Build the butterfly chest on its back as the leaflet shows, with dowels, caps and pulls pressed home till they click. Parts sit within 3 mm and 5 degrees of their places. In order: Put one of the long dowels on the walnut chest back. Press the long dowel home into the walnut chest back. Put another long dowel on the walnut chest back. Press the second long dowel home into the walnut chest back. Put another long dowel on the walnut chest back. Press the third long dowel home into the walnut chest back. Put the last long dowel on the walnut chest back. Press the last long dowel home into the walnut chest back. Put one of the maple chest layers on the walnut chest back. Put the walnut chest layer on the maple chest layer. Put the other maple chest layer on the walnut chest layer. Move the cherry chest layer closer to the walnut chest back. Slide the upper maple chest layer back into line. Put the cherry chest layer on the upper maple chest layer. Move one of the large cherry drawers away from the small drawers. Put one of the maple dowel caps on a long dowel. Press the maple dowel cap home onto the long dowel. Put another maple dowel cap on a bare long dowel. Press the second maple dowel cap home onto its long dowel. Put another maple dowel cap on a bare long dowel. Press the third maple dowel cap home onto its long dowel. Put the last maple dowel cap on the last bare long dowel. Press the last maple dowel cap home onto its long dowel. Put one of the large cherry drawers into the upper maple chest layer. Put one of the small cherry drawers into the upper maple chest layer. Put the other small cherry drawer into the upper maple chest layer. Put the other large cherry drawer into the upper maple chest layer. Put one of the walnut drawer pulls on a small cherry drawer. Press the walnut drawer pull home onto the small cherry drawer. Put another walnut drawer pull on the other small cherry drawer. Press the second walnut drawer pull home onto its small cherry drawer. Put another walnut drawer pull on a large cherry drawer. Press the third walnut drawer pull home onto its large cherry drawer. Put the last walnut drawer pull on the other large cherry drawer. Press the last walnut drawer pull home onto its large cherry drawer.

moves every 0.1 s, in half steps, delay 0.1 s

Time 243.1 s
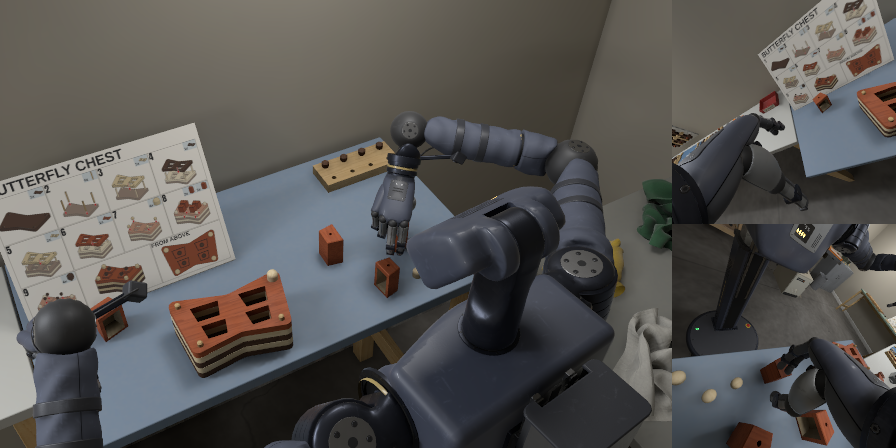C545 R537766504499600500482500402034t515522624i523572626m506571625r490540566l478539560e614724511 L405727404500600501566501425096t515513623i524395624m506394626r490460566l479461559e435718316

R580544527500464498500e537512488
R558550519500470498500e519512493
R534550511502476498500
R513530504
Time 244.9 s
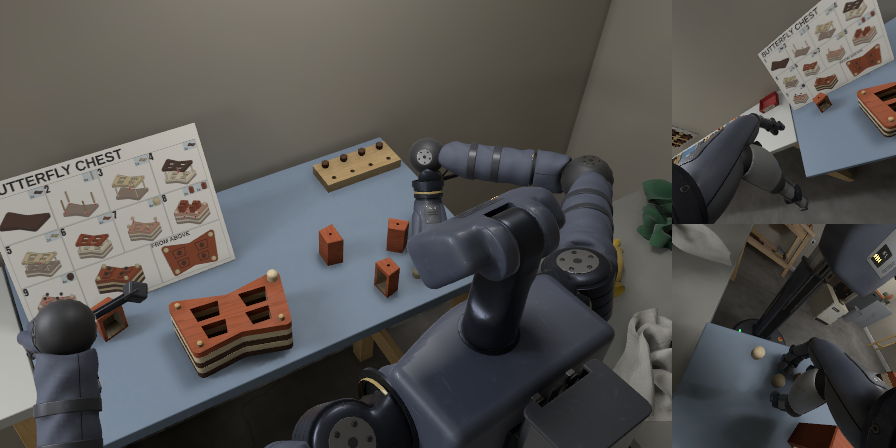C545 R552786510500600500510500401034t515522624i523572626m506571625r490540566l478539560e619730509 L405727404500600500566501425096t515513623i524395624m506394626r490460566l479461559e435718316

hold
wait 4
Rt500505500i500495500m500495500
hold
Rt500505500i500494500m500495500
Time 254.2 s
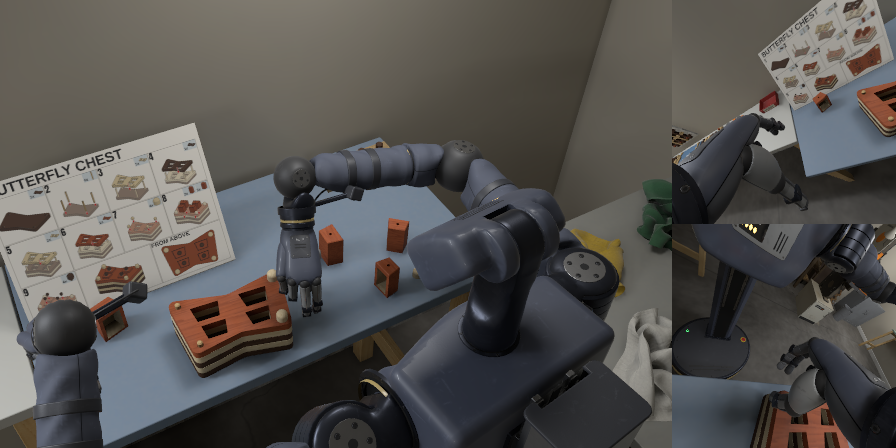C545 R493757461500600501510501400035t515522625i524571625m507572625r490540566l479539559e563720509 L405727404500600500566500425096t515513623i524395624m506394626r490460566l479461559e435718316

R590516554e598510528
R590518552e595512521
R590520552e596512515
R588518554e595506509
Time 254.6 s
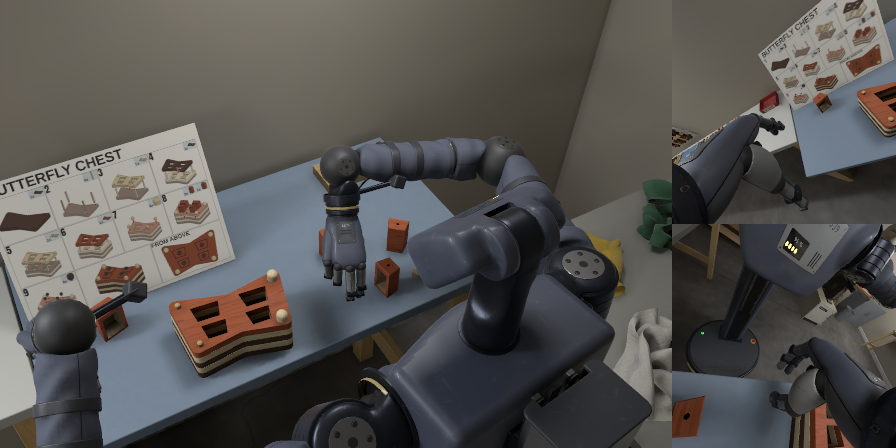C545 R513760473500600500510501400035t515522625i524571625m507572625r490540566l479539559e585722513 L405727404500600501566501425096t515513623i524395624m506394626r490460566l479461559e435718316

R588518554
R590520552
R590518552
R590518554e589502485
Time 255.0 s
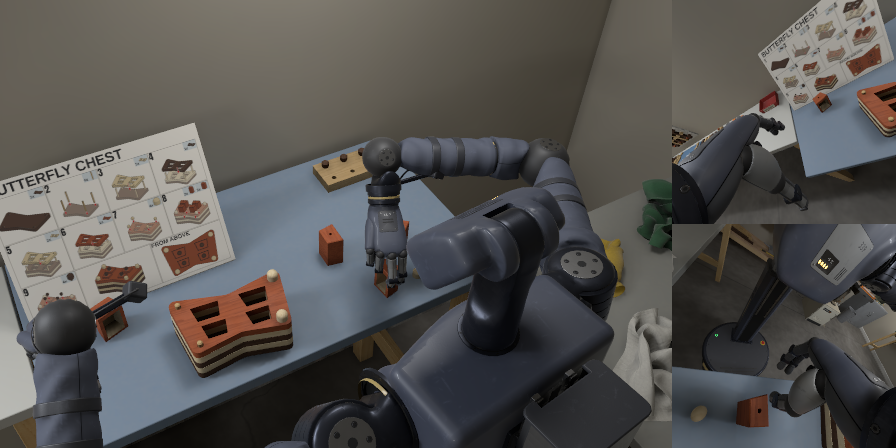C545 R532764484500600500510500400035t515522625i524571625m507572625r490540566l479539559e605724513 L405727404500600500566500425096t515513623i524395624m506394626r490460566l479461559e435718316

R588520554e588494481
R588522552
R586524553
R581528549
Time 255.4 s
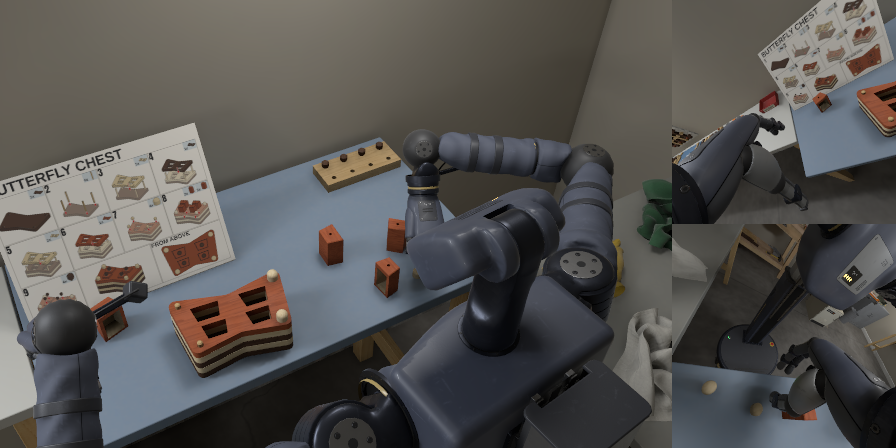C545 R551769496500600500510500400035t515522625i524571625m507572625r490540566l479539559e623724508 L405727404500600500566501425096t515513623i524395624m506394626r490460566l479461559e435718316

R572532545
R554536534
R534536521
R516524510
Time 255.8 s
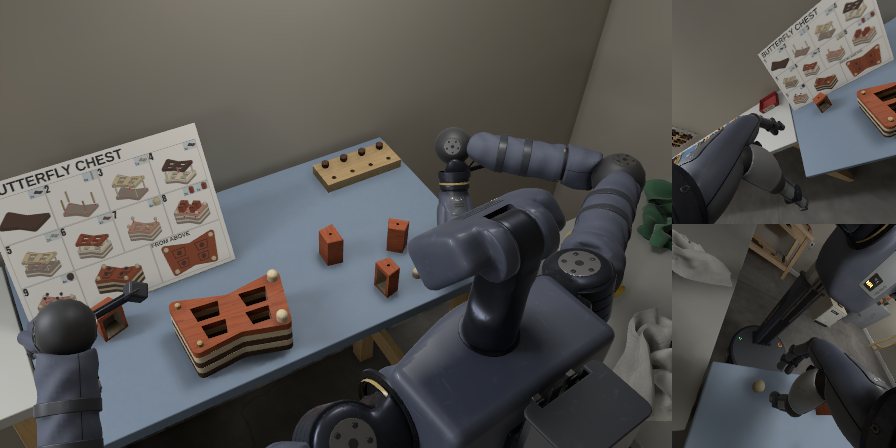C545 R565776504500600500510500400035t515522625i524571625m507572625r490540566l479539559e632725504 L405727404500600501566501425096t515513623i524395624m506394626r490460566l479461559e435718316

hold
hold
hold
hold
hold
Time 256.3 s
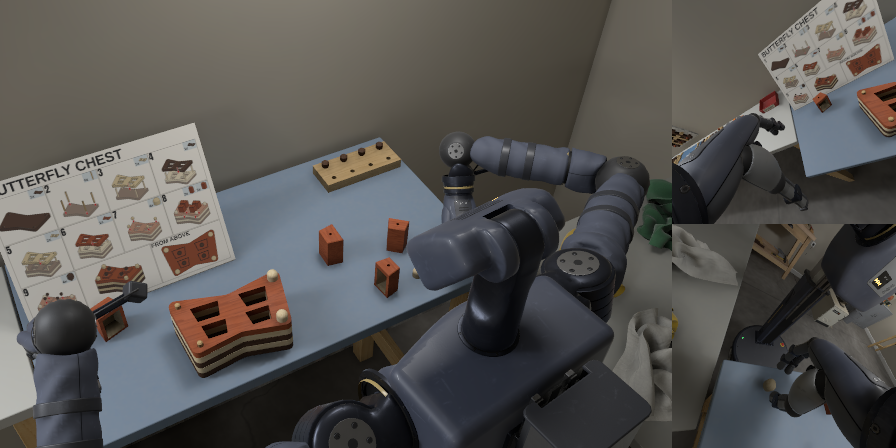C545 R566778505500600500510500400035t515522625i524571625m507572625r490540566l479539559e633726503 L405727404500600500566501425096t515513623i524395624m506394626r490460566l479461559e435718316

hold
R500514500
R498526502
R498532502
R500528502
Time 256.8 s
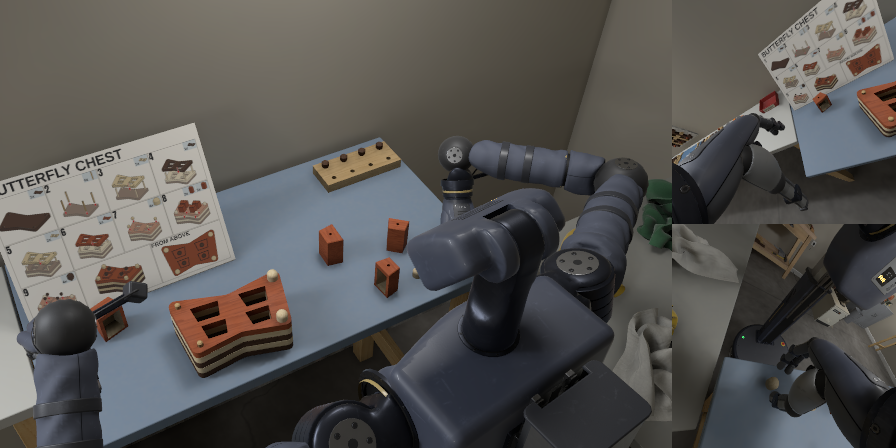C545 R566782505500600500510500400035t515522625i524571625m507572625r490540566l479539559e632727504 L405727404500600500566501425096t515513623i524395624m506394626r490460566l479461559e435718316

R500524500
R500518500
R500510500
hold
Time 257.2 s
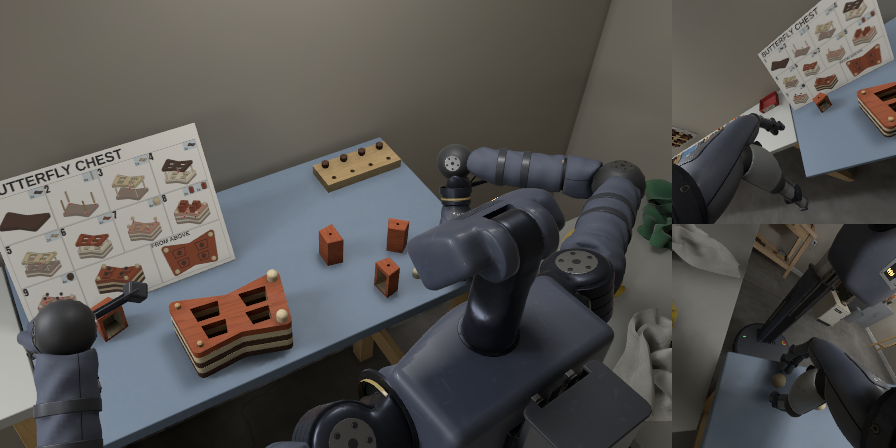C545 R566786505500600500510500400035t515522625i524571625m507572625r490540566l479539559e632728504 L405727404500600500566501425096t515513623i524395624m506394626r490460566l479461559e435718316

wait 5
Rt500506500i500495500m500496501
hold
Ri500495500m500495500
Rt500505500i500495500m500494500
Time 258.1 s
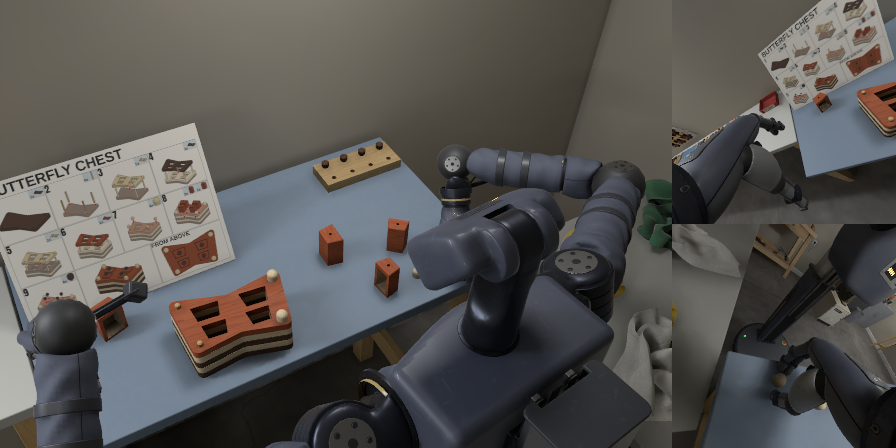C545 R566786505500600500510500400026t515527625i524567625m507568626r490540566l479539559e632728504 L405727404500600500566501425096t515513623i524395624m506394626r490460566l479461559e435718316

Rt500505500i500495500m500494500
Ri500495500m500495500
Rt499505500i500495500m500494500
Rt499500500i500499500m500494500
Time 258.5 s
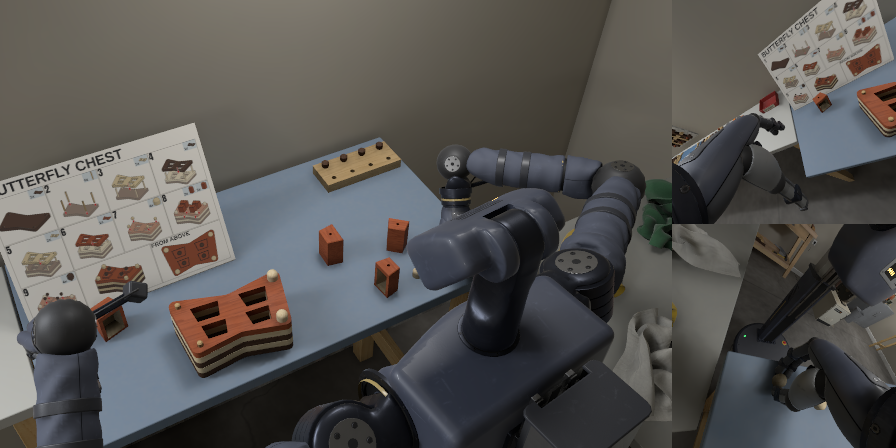C545 R566786505500600500510500400016t515531625i524562626m507562626r490540566l479539559e632728504 L405727404500600500566501425096t515513623i524395624m506394626r490460566l479461559e435718316

Rt500504499i499498499m500498499
Rt501509497i499497499m499498498r500500498l500500499
Rr500500497l501500497
Ri499496499m500496498
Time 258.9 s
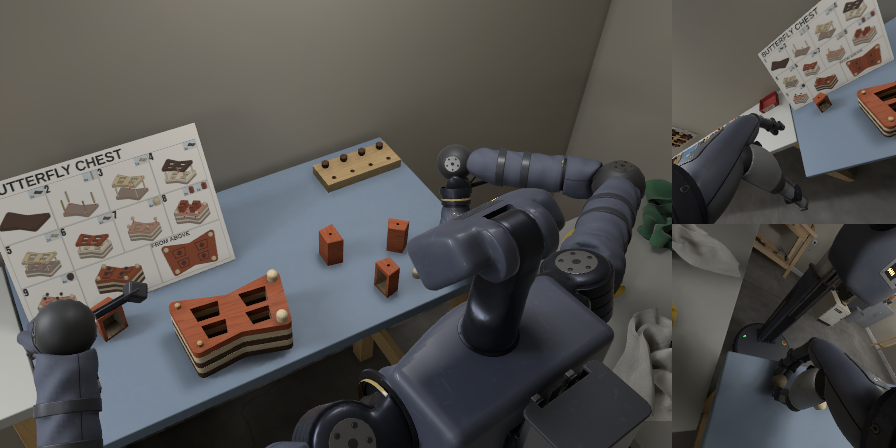C545 R566786505500600500510500400014t515532624i524561626m506561626r490540565l478539559e632728504 L405727404500600500566501425096t515513623i524395624m506394626r490460566l479461559e435718316

Ri499494498r500500497l501501497
Rr500500497
Rl500500498
Rt501508498i499495499r500500497l500500498
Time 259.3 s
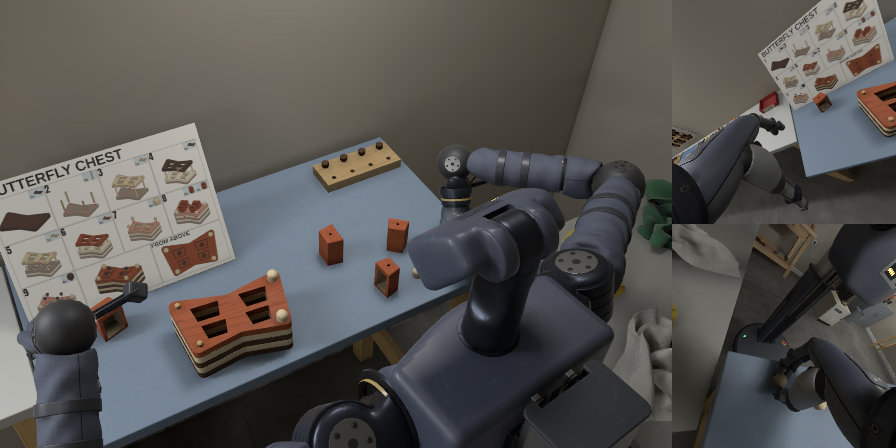C545 R566786505500600500510500400014t515532624i524561625m507560625r490540561l479540555e632728504 L405727404500600500566501425096t515513623i524395624m506394626r490460566l479461559e435718316

hold
R500494500t501509498r500501498l500501498
R500482500r500501498e504488499
R498464498500504500500e506482499
